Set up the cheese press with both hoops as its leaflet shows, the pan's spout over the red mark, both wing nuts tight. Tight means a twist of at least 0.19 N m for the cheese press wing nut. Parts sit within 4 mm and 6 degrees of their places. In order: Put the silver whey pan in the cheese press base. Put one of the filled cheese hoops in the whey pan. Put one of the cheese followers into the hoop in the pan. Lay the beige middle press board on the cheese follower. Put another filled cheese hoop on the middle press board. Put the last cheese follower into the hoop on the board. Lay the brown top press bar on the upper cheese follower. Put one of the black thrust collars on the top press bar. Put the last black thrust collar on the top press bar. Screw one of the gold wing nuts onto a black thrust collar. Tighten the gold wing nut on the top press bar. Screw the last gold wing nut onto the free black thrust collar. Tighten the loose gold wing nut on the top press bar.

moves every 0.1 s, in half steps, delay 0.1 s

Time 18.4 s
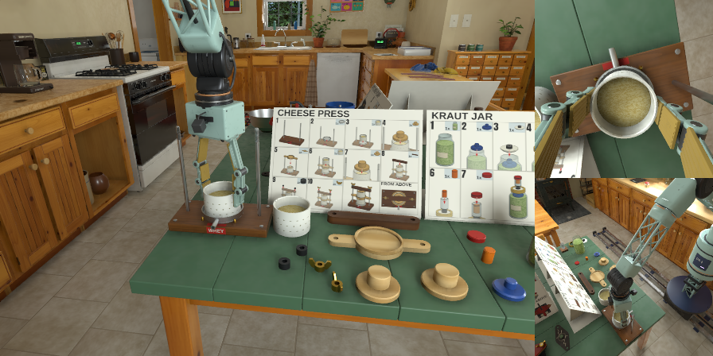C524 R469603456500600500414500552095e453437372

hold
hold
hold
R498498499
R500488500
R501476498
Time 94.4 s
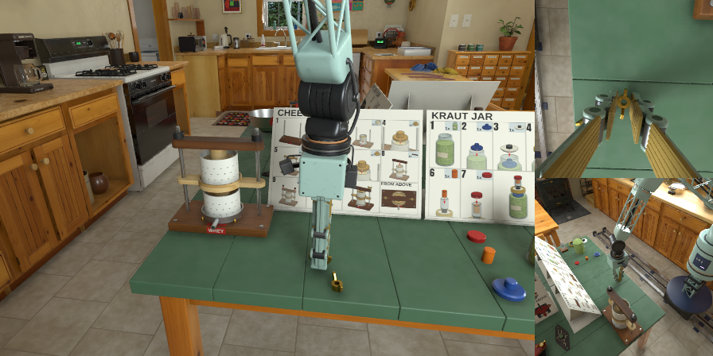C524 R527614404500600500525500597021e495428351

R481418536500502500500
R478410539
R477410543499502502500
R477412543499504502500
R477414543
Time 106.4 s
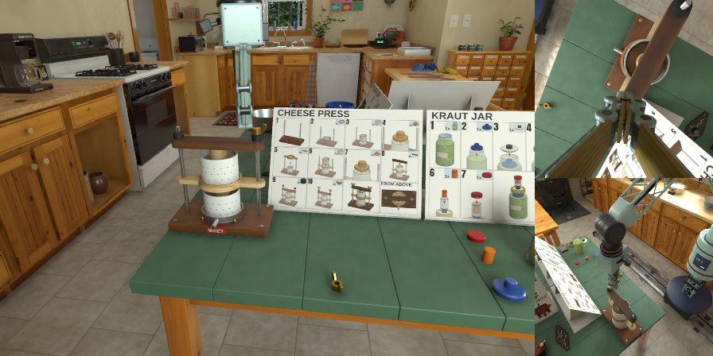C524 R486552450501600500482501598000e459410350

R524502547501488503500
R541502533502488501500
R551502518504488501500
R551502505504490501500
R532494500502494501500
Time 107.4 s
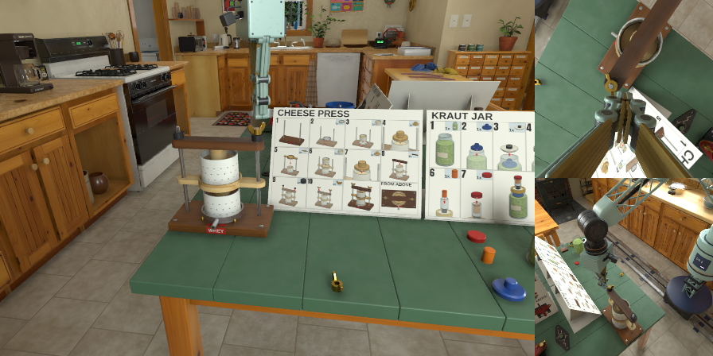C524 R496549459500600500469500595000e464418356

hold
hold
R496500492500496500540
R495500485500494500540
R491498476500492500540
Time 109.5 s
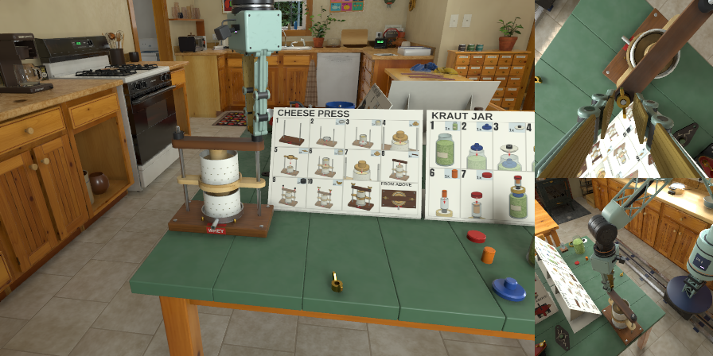C524 R493555452500600500460500592024e463414353

hold
R500500500500506500500
R500500500500530500500
R500500500500556500500
R500500500500568500500
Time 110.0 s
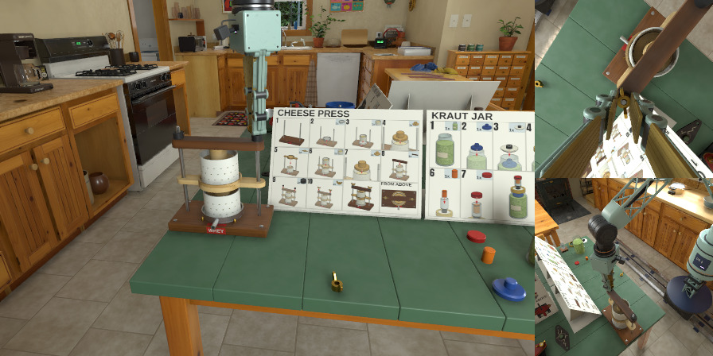C524 R493556452500600500469500595020e463414353

R500500500499570502500
R500500500499570502500
R500500500500570500500
R500500500501570498500
R499500502500568500500
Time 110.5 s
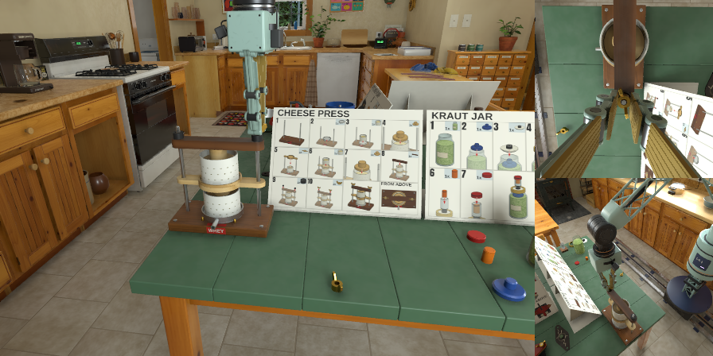C524 R493556452500600500535500594019e463414353

R499500502500552500500
R500500500500534500500
R500500500502518501500
hold
hold
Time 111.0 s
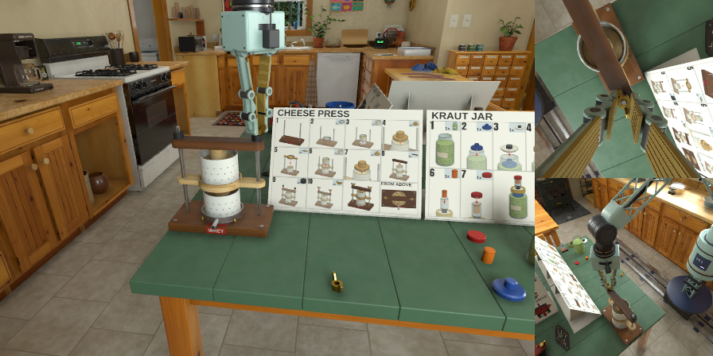C524 R493556452500600500568500573020e463414353

R500500500500504500524
hold
hold
hold
hold
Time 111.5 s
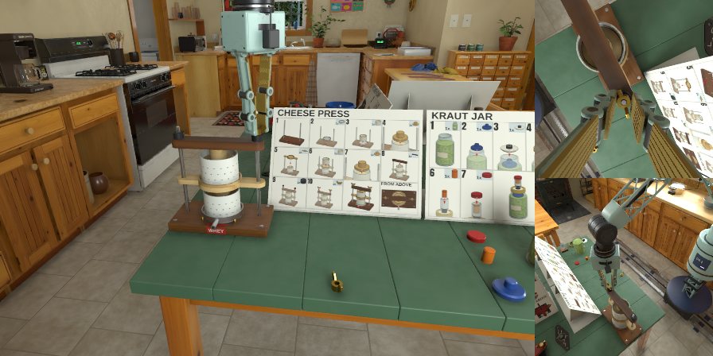C524 R493556452500600500569500572032e463414353

hold
R500498500
R500492500
R503484499
R514472490500502500500
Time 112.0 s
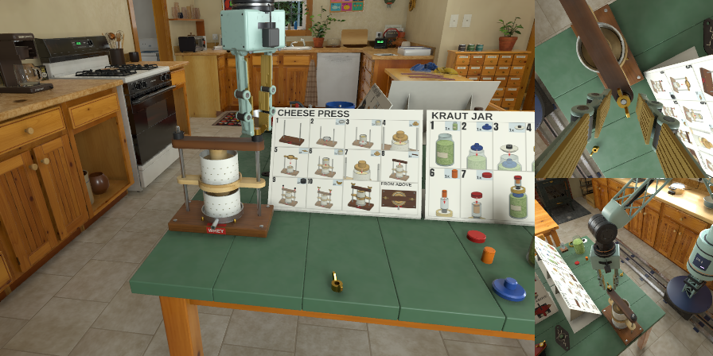C524 R493554452500600500570500572044e463414352

R531466479500506500500
R554462462499508502500
R572468447497512501500
R575490431498516499500
R567516424500520500500
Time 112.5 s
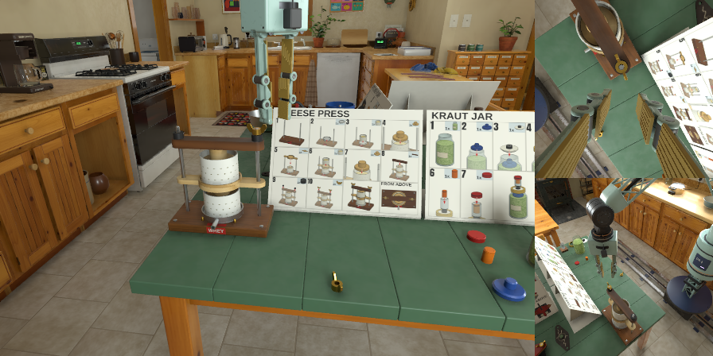C524 R507546442500600500575500566044e468408345

R557542422500520500500
R548560423498520499500
R536572428496520499500
R529576430496520499500
R526580433499520497500
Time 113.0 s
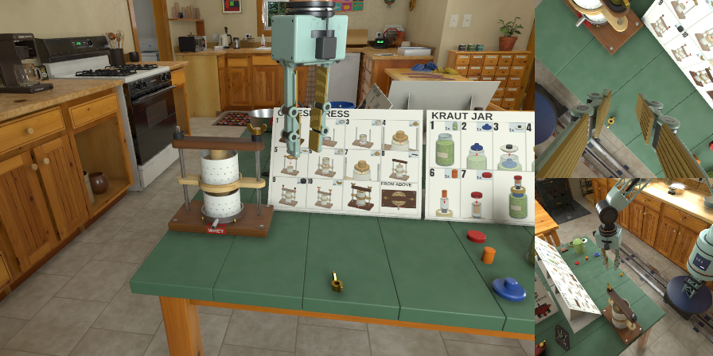C524 R520561422499600501586501550044e478405337

R525582435499520497500
R523582434498520499500
R523584434498520499500
R522584436498518499500
R522582436499518497500
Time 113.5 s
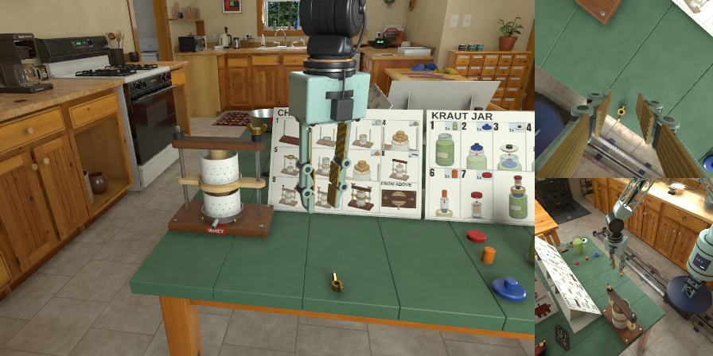C524 R527584404499600500594501533044e487409337

R524582436499520497500
R523578440501518498500
R518562455500514500500
R512540470498510499500
R505518485
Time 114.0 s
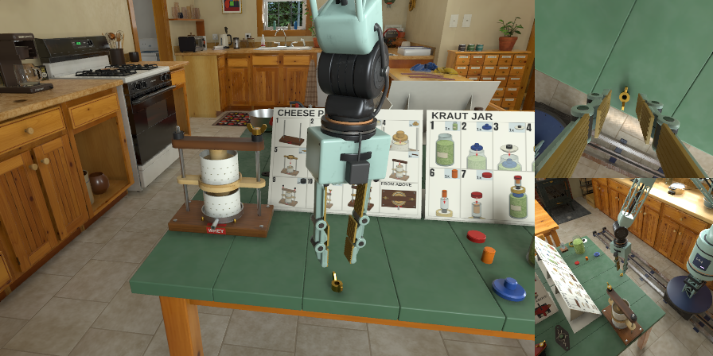C524 R533604389499600500598501517044e499417339

hold
hold
hold
R500512500
R500524500
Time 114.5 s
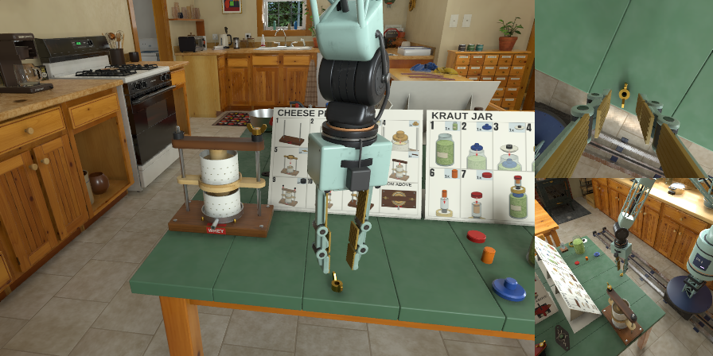C524 R533605388500600500599500517044e500418339

R500534500500502500500
R501536498
R500536500
R500534500
R500526500
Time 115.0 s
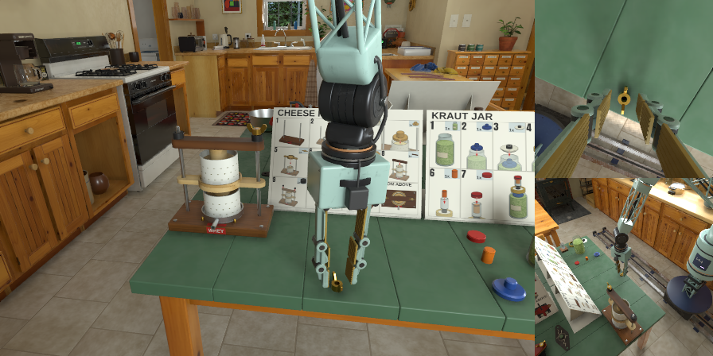C524 R533614388499600499599501516044e502425343

R500520500
R500508500
R500502500
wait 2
R500500500500500500460
R500500500500500500460
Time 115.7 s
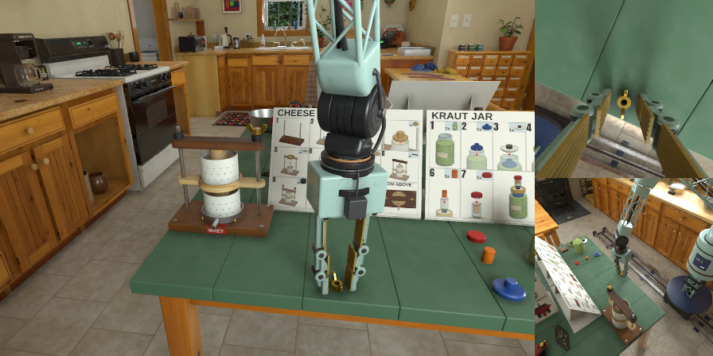C524 R533618388500600500599500516044e504428345

R500500500500500500460
R500500500500500500466
hold
hold
R500496500
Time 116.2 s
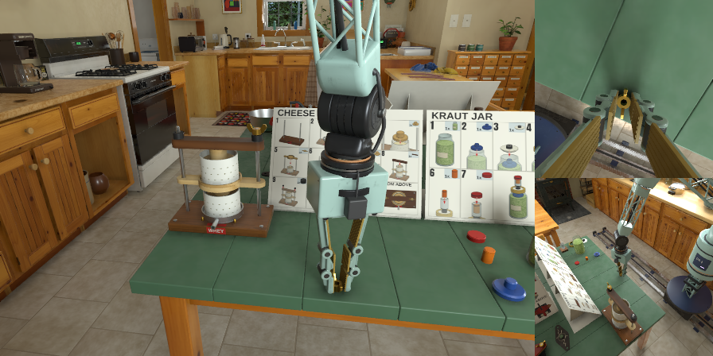C524 R533618388500600500599500516021e504428345

R500488500
R495476502
R486468510500496500500
R471456522500490500500
R455444539500484500500
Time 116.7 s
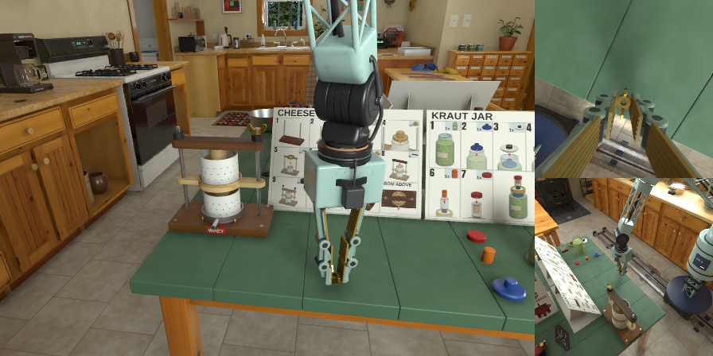C524 R531612389500600500598500518021e501424343

R442432550498482499500
R437430554497480501500
R435432553499480502500
R435434553501478503500
R434432555501478503500
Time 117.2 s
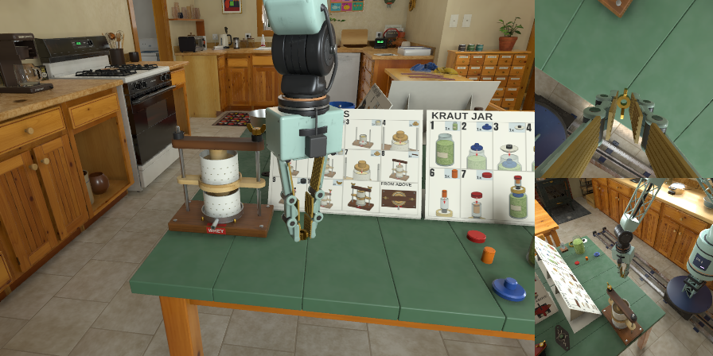C524 R517596401501600500594499533021e485413343

R435434553499480504500
R435434553499478504500
R436434556501478503500
R433434557501478503500
R432436557501478503500
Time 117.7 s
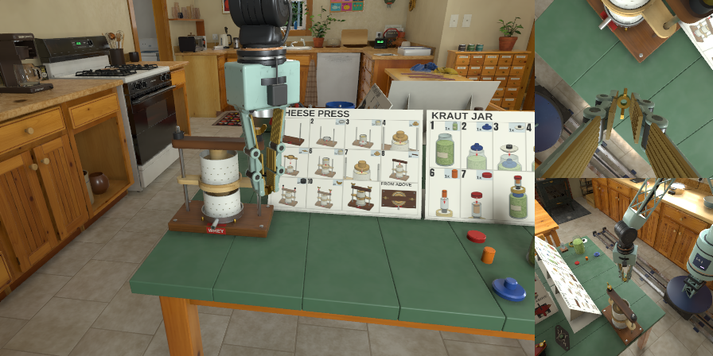C524 R496575417501600500584499554021e469405342

R433440557501478503500
R433438557501478503500
R431440559501478503500
R428442560499476502500
R428448562499476502500
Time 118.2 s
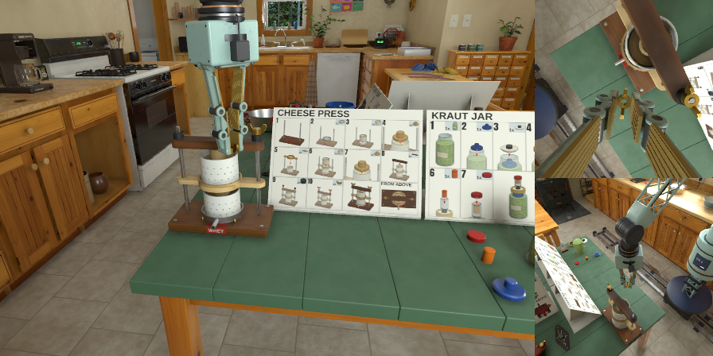C524 R477558433501600500571500571021e456401342

R427456564501476503500
R423466564501474503500
R419474567501474503500
R419488567502476501500
R422504566502478501500
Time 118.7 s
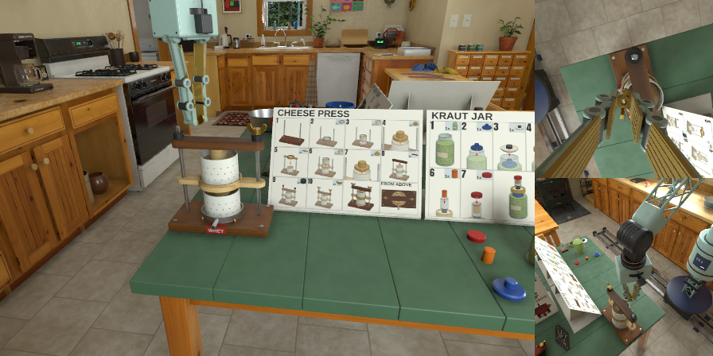C524 R456548450501600499552501586021e444405348

R437514554503482503500
R460516535503488503500
R482510515503494503500
hold
hold
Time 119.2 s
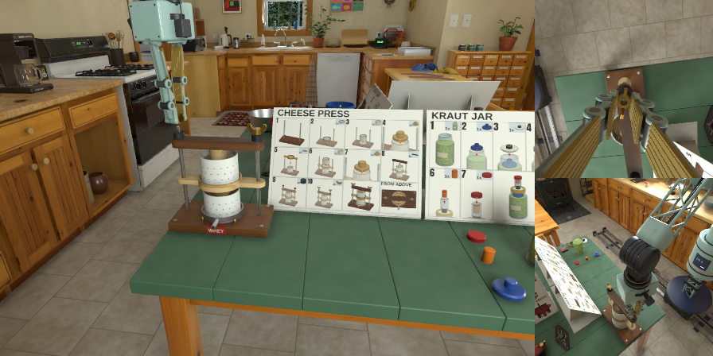C524 R443550460500600499541501591021e436412356

R502500501502500501500
hold
hold
R500504500
R500510500
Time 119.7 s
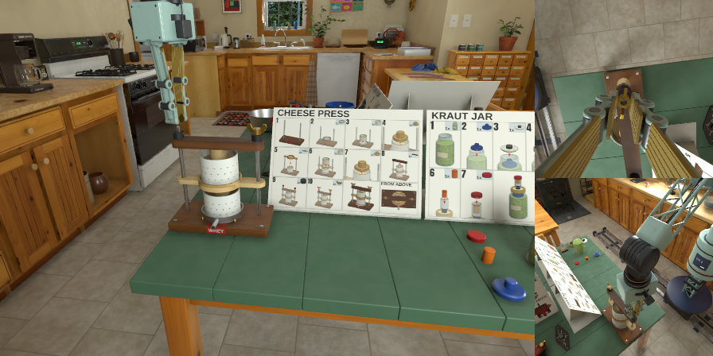C524 R444550460500600500541500591021e436411355

R500514500
R500514500
R500514500
R500514500500504500500
R500508500500530500500
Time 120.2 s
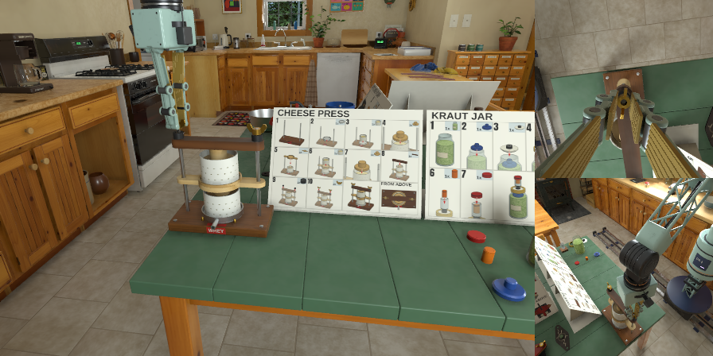C524 R444554460500600499541501591021e436413357

R500504500502556501500
R500504500500568500500
R500504500500570500500
R499504502500570500500
R500504500500566500500
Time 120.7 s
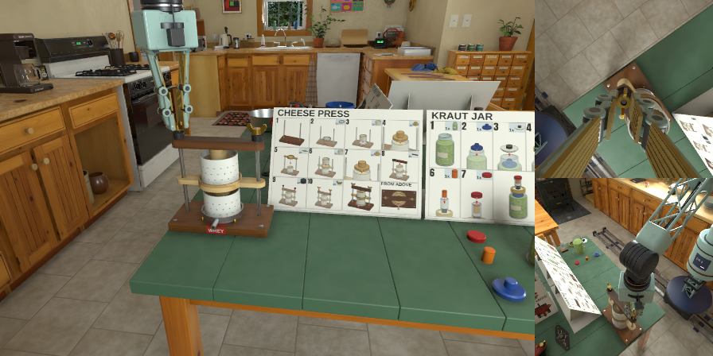C524 R444554460500600500582500557021e437413357

R500504500500540500500
R500504500500514500500
hold
hold
R500504500500500500516
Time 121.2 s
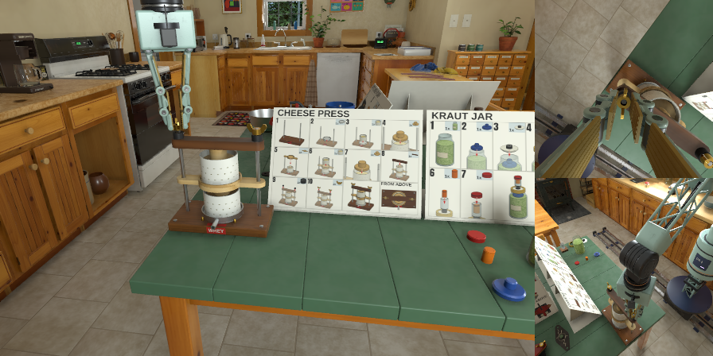C524 R444554460500600500594500534021e437413357

hold
hold
hold
R500496500
R500486500
